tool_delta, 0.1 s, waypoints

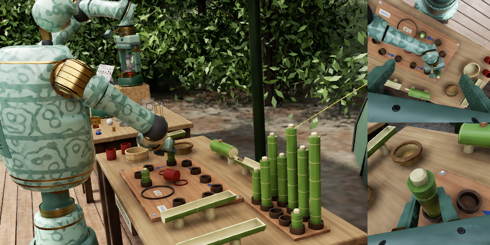R -106 576 1903, 37 53 76, 90 0 -44, 30. L -215 180 1708, 0 100 0, -55 0 84, 110. Base. Camera 660, -2 23 97, 100 8 0

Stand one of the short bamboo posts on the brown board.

R497500502500500500515 L499500500500500500500
